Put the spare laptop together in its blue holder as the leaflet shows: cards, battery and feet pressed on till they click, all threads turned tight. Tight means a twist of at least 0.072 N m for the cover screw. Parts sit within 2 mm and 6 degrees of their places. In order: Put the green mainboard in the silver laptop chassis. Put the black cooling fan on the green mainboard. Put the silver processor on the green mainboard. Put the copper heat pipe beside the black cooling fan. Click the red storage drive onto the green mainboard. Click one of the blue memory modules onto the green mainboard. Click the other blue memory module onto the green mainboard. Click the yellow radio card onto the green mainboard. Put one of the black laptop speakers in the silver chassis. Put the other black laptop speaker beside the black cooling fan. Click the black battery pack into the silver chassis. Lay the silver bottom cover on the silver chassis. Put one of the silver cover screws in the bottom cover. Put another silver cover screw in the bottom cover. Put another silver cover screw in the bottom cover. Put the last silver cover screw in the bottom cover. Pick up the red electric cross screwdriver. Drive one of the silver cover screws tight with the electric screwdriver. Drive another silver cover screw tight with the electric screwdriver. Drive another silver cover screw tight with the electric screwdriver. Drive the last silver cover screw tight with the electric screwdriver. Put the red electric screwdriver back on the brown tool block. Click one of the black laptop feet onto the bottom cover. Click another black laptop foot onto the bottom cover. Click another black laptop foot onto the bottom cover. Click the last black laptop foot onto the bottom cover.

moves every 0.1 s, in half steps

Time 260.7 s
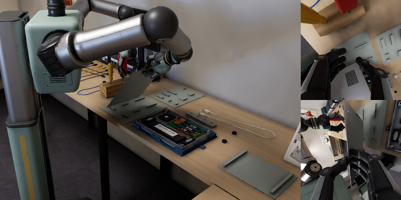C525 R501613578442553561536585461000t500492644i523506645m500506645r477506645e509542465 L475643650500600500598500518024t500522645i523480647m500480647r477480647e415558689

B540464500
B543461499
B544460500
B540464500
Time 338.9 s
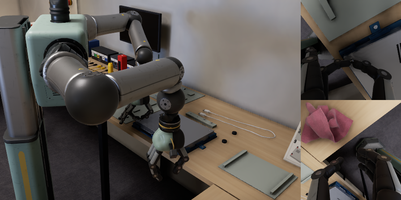C525 R516643439500600500402500482036t500472645i523526646m500526647r477526647e474559382 L490676576500600500598500518003t500513628i523409638m500492630r477409638e477572641

hold
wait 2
L497500502t500496499i500496497m500506498r500502501
Lt500495499i500499499m500506497r500505503
L498498501506500501500t500495498i500501500r500506504
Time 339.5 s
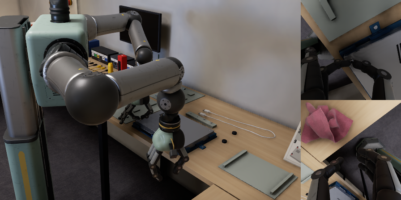C525 R516644439500600500402500482036t500472645i523526646m500526647r477526647e474559382 L490676576500600500598500518003t500513629i523409638m500492631r477411639e477572641

L498500501510500503500i500501501m500507496r500506503
L498500501511500502500r500506503e532490469
L497498502511500502500i500498499r500507503e533482463
L496498501511500502500
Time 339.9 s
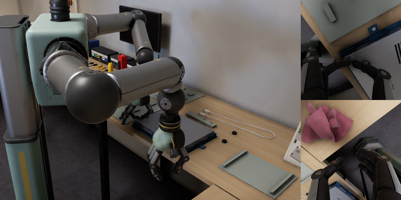C525 R516643439500600500402500482036t500472645i523526646m500526647r477526647e474558382 L490676577499600508598500517002t500513629i523411640m500492631r477418643e483570635

L496500501508500501500e525484469
L497500502506500501500
hold
hold
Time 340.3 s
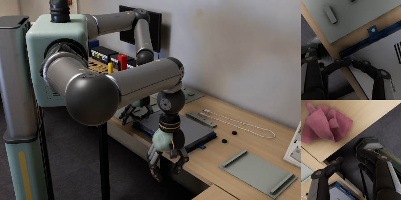C525 R516644439500600500402500482036t500472645i523526646m500526647r477526647e474559382 L490676577498599513598500518002t500513629i523411640m500493631r477421644e487567631

hold
hold
Lt500496498m500505497
L497502502i500499499r500498500
Li500498499r500496499
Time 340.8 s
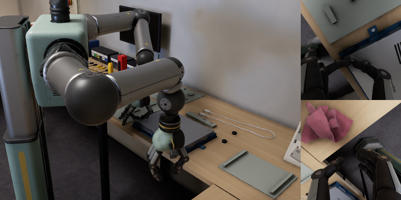C525 R516644439500600500402500482036t500472645i523526646m500526647r477526647e474559382 L490676577498599512598500518002t500513630i523411640m500493631r477420644e487568631

L497504502t500497498i500497498m500504498r500495498
L497504502i500499499r500495497
L497506502i500498498r500495497
Li500498498m500503498
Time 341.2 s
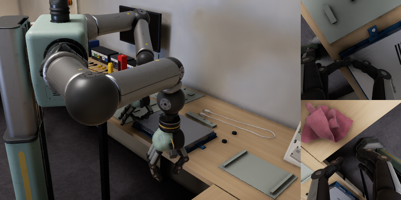C525 R516644439500600500402500482036t500472645i523526646m500526647r477526647e474559382 L490676577498599513598500518003t500513629i523409638m500493630r477414641e487568631

Li500500499r500496498
Li500503501m500503499
Lt500497499i500503502
L496502501i500501501r500499499
L496500501r500499499
L496498501
L496496501
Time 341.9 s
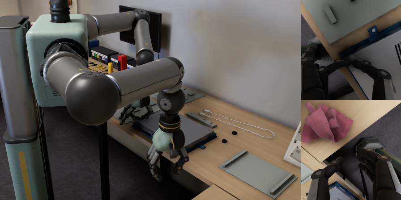C525 R516644439500600500402500482036t500472645i523526646m500526647r477526647e474559382 L490676577498599512598500518003t500513629i523410639m500493631r477410639e487568631

hold
L498494501i500499500r500499500
hold
hold
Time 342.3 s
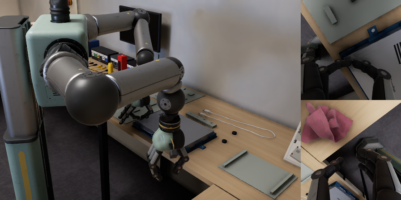C525 R516643439500600500402500482036t500472645i523526646m500526647r477526647e474559382 L490676577498599512598500518001t500513629i523409638m500494630r477409638e487567631

Li500499499
Li500497498m500502499r500500499
Li500498498r500499499
Lt500497499i500499499r500500499
Li500499499
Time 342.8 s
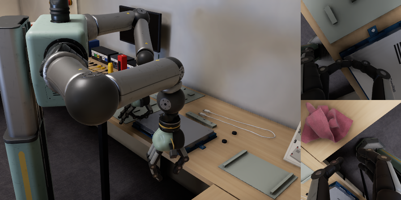C525 R516643439500600500402500482036t500472645i523526646m500526647r477526647e474559382 L490675577498599512598500518000t500511629i523407637m500496629r477409638e487567631

L498500501i500502501
hold
Lt500500499i500499499m500498500r500497498
Lt500504500i500493495m500493501r500491495
Lt500506500i500489492m500490501r500489493
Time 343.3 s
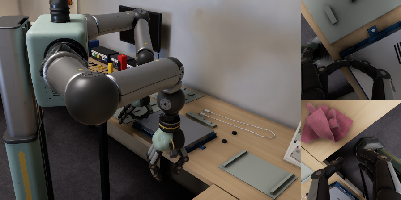C525 R516644439500600500402500482036t500472645i523526646m500526647r477526647e474559382 L490676577498599512598500518002t500512628i523405635m500492630r477404635e487567631

Lt500506501i500491493m500491501r500491493
hold
Lr500498498
Li500498498r500498498
Lt500501500
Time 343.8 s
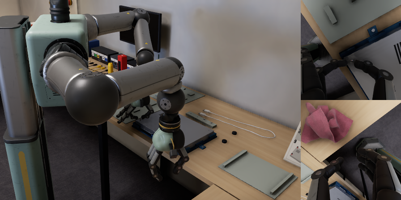C525 R516644439500600500402500482036t500472645i523526646m500526647r477526647e474559382 L490676577498599512598500518014t500517629i523399631m500485631r477401632e487567631

L498494501
L498488501
Lr500497498
L497496502
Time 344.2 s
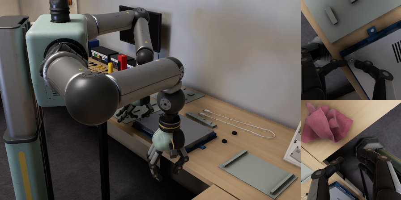C525 R516644439500600500402500482036t500472645i523526646m500526647r477526647e474559382 L490674577498599512598500518015t500517629i523399631m500485631r477401632e486566631

Lr500496496
hold
hold
L498468501t500501500m500499500e498470497
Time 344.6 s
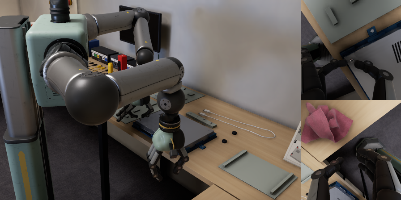C525 R516644439500600500402500482036t500472645i523526646m500526647r477526647e474559382 L490674577498599512598500518015t500517629i523399631m500485631r477398629e486566631

L497442500e495434494
L497454500e495446496
Le499482496
L498498501
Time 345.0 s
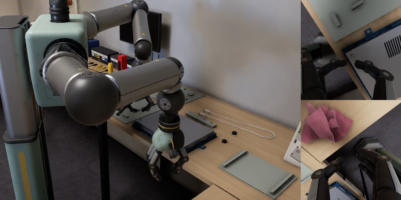C525 R515643439500600500402500482036t500472645i523526646m500526647r477526647e474559382 L490666577498599513598500518016t500518629i523399631m500484631r477398629e486557630

hold
hold
hold
hold
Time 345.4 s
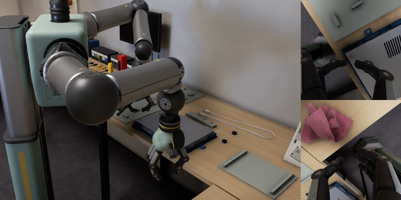C525 R516644439500600500402500482036t500472645i523526646m500526647r477526647e474559382 L490666577498599512598500518016t500518629i523399631m500484631r477398629e486557630

B501499500
B508495500
B521488500
B531481500
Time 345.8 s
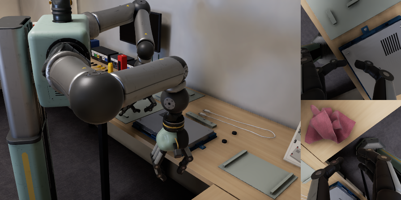C525 R521643438500600500402500482036t500472645i523526646m500526647r477526647e478559381 L495666575498599512598499518016t500518629i523399631m500484631r477398629e490557629

B533480500
B526484500
B512493499
hold
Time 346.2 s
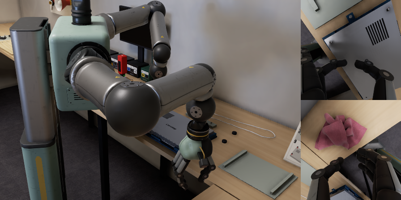C525 R533645432499600500402499482036t500472645i523526646m500526647r477526647e490559376 L508666570497599513598501517016t500518629i523399631m500484631r477398629e502557624

hold
hold
hold
hold
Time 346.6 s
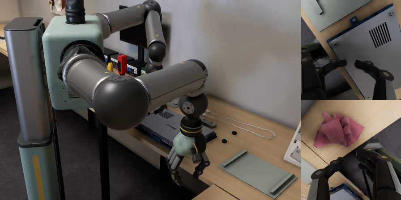C525 R531643434500600500402500482036t500472645i523526646m500526647r477526647e489559376 L505666571498599512598500517016t500518629i523399631m500484631r477398629e501557624

hold
hold
hold
hold
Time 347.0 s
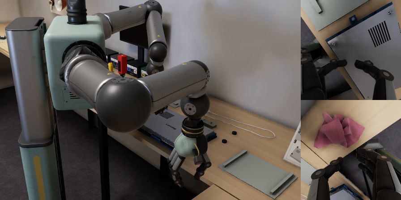C525 R531643433500600500402500482036t500472645i523526646m500526647r477526647e489559376 L505666571498599512598500517016t500518629i523399631m500484631r477398629e501557624

L519498508500510500500
L546498515497520500500
L572498526496532501500
L588496534496542501500
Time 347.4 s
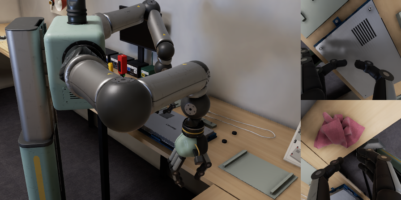C525 R531644433500600500402500482036t500472645i523526646m500526647r477526647e489559376 L517666575499599511600501499016t500518629i523399631m500484631r477398629e499556627

L596496536494546499500e488490511
L598498534494546499500e499494498
L601498535496546501500e505496494
L598498534496546501500e512498486
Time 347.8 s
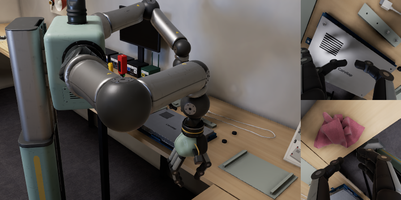C525 R531643433500600500402500482036t500472645i523526646m500526647r477526647e489559376 L540666582501600506594501466016t500518629i523399631m500484631r477398629e498555627

L599502536496546501500e517500480
L598508534496548501500e526508471
L594522532496548501500e531526467
L588536531496546501500e534546465
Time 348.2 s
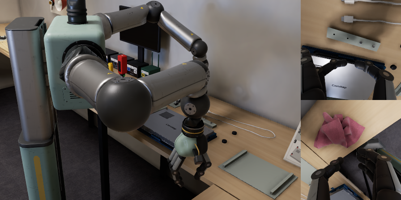C525 R531643433500600500402500482036t500472645i523526646m500526647r477526647e489559376 L558668588501600502579501439016t500518629i523399631m500484631r477398629e504557621

L569538526496536501500e531554467
L546528518497526500500e522542473
L523514510500514500500e514524482
hold
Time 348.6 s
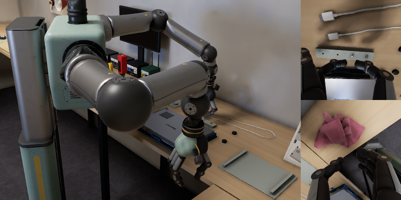C525 R531644433500600500402500482036t500472645i523526646m500526647r477526647e489559376 L570675592500600500564500424016t500518629i523399631m500484631r477398629e508566616

hold
hold
hold
L496510498
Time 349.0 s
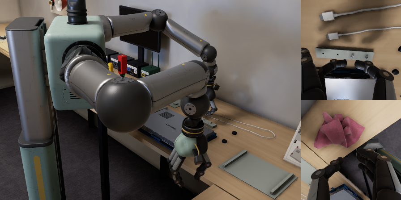C525 R531643433500600500402500482036t500472645i523526646m500526647r477526647e489559376 L570675592500600500565500424016t500518629i523399631m500484631r477398629e508566616

L496518495
L496522495
L496520498
L497516500
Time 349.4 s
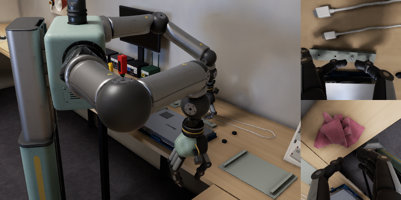C525 R531644433500600500402500482036t500472645i523526646m500526647r477526647e489559376 L570679591500600500565500424016t500518629i523399631m500484631r477398629e509568615

L497512500
L498508501
L498506501
L498506501
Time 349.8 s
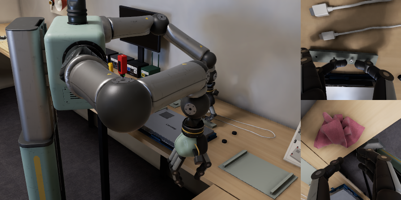C525 R531644433500600500402500482036t500472645i523526646m500526647r477526647e489559376 L570682591500600500565500424016t500518629i523399631m500484631r477398629e510570614

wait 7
Lt500498500i500498498m500502500
Lt500495500m500505500
Lm500505500
Lt500495500i500498498m500505500
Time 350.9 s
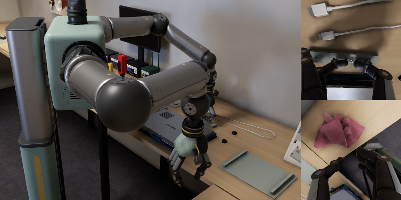C525 R531644433500600500402500482036t500472645i523526646m500526647r477526647e489559376 L570682591500600500565500424010t500515629i523399631m500487631r477398629e510570614

Lt500496500m500505500
Lt500497500m500505500
Lt500497500m500505500
Lt500501500m500501500
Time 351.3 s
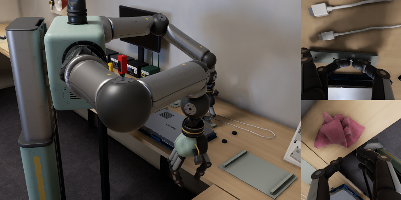C525 R531644433500600500402500482036t500472645i523526646m500526647r477526647e489559376 L570682591500600500565500424003t500512630i523400631m500492631r477398629e510570614

Lt500499498i500499499m500503497r500502502
Lt500497497i500502502m500505496r500505504
Li500505504r500506505
Lt500496498i500506504r500506505
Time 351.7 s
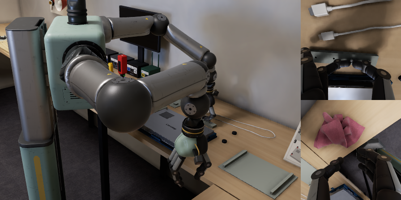C525 R531644433500600500402500482036t500472645i523526646m500526647r477526647e489559376 L570682591500600500565500424003t500512629i523401633m500492630r477400631e510570614

Li500505504r500506505
Li500506504r500507505
Li500507504r500507505
Li500504503r500507504
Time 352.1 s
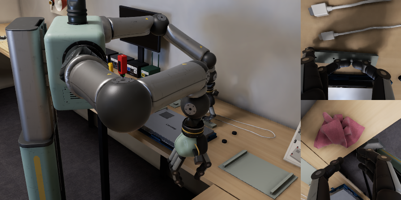C525 R531644433500600500402500482036t500472645i523526646m500526647r477526647e489559376 L570682591500600500565500424003t500512629i523410639m500492630r477409638e510570614

L498496501i500504502r500507504
L498494501i500504502m500505498r500506504
L497492500i500501501r500505503
L496490501i500503501
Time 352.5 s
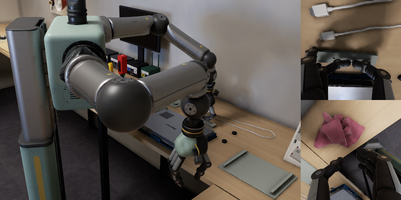C525 R531644433500600500402500482036t500472645i523526646m500526647r477526647e489559376 L570681591500600500565500424003t500512629i523414641m500492631r477415642e510570614

L497488502
L498486501i500500499
L498484501i500502501
hold
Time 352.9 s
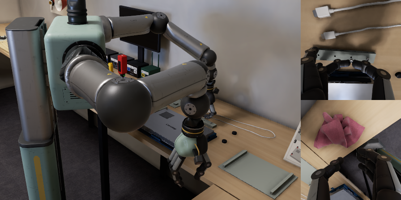C525 R531644433500600500402500482036t500472645i523526646m500526647r477526647e489559376 L570678591500600500565500424003t500512629i523415641m500492631r477418643e509568615

hold
hold
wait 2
L496484501t500497498
L496468498i500498499r500498499
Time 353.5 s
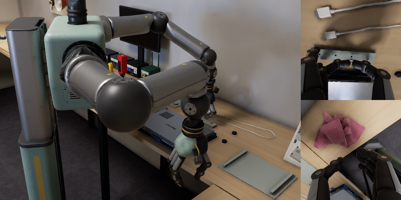C525 R531644433500600500402500482036t500472645i523526646m500526647r477526647e489559376 L570677591500600500565500424003t500512629i523418643m500492631r477418643e509567615

L497452480i500497498r500497498
L498444454501500502500i500496498m500504498r500496498
L498454427i500496498r500496498
L498474407502502503500t500498499i500496498r500497498
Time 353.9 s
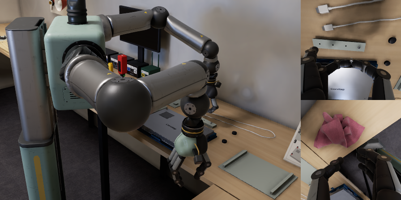C525 R531643433500600500402500482036t500472645i523526646m500526647r477526647e489559376 L570667582499600501565501424003t500512629i523414641m500492631r477414641e510562612

L498494397502502503500r500498498
L498508400502500503500i500498499r500498498
L496514421504500502500i500498499
L497514445r500498499
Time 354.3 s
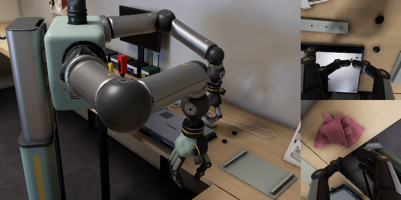C525 R531644433500600500402500482036t500472645i523526646m500526647r477526647e489559376 L569668561497600504564505424003t500512629i523411639m500492631r477412639e516564598

L497508472500500500500i500499499
Li500498498
hold
Li500499499r500499500
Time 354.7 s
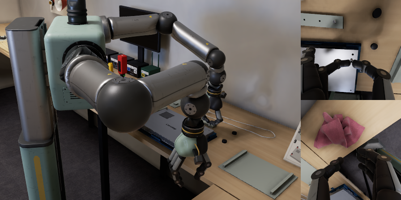C525 R531643433500600500402500482036t500472645i523526646m500526647r477526647e489559376 L569669558497600504564505424003t500512629i523409638m500492631r477410638e517565595

hold
hold
hold
hold
L500498503
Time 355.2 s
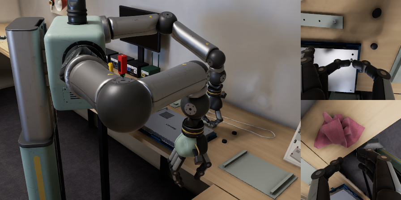C525 R531644433500600500402500482036t500472645i523526646m500526647r477526647e489559376 L569669558497600504564505424003t500512629i523409638m500492631r477409638e517565595

hold
hold
hold
L497510500499500498500
L499520498498500497500
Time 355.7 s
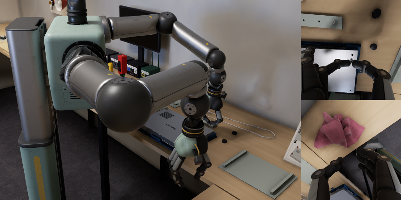C525 R531644433500600500402500482036t500472645i523526646m500526647r477526647e489559376 L570669558497600504564505423003t500512629i523409638m500492631r477409638e517565595

L500520500
L501512502
L498508501
L497508500
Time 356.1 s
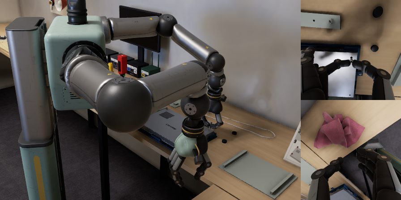C525 R531644433500600500402500482036t500472645i523526646m500526647r477526647e489559376 L570673557498600503564503423003t500512629i523409638m500492631r477409638e518567595

hold
L497500502
hold
hold
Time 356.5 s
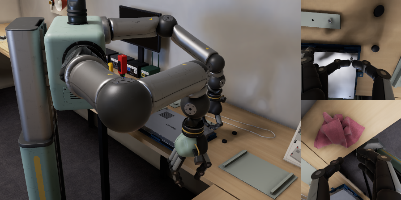C525 R531644433500600500402500482036t500472645i523526646m500526647r477526647e489559376 L570674557498600503564503423003t500512629i523409638m500492631r477409638e518568595

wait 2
L497500502
L497502502
L497504502
L497502500
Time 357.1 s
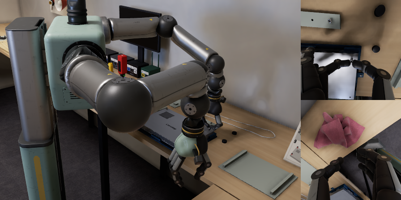C525 R531644433500600500402500482036t500472645i523526646m500526647r477526647e489559376 L570675557498600503564503423003t500512629i523409638m500492631r477409638e518568595

L497502500
hold
L497500500
L497502500
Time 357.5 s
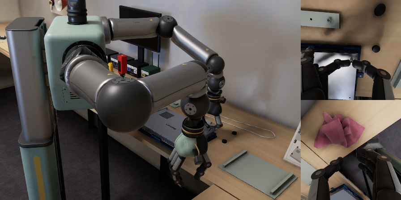C525 R531644433500600500402500482036t500472645i523526646m500526647r477526647e489559376 L570676557498600503564503423003t500512629i523409638m500492631r477409638e518569595

hold
L497502502
L498504504
hold
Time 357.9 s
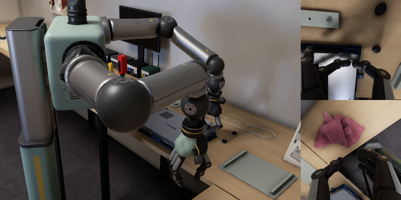C525 R531644433500600500402500482036t500472645i523526646m500526647r477526647e489559376 L570677557498600503564503423003t500512629i523409638m500492631r477409638e518569595

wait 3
L498498501
L498496501
L498494501
L498492501
L497492502
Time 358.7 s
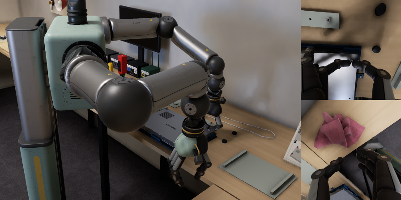C525 R531644433500600500402500482036t500472645i523526646m500526647r477526647e489559376 L570676557498600503564503423002t500512629i523409638m500492631r477409638e518569595

L497492502
Lt500498499m500502499r500499499
hold
Lr500500499
Lr500501500
hold
